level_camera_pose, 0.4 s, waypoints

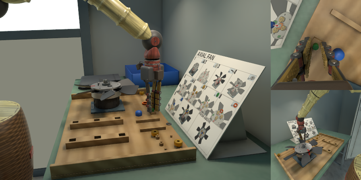R 62 346 938, -1 100 0, -75 -1 -66, 21. Base. Camera 387, -1 28 96, 100 3 0
R516587484499600500425499434021 B500500500

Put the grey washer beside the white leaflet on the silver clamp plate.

R517573483501600501436501423024
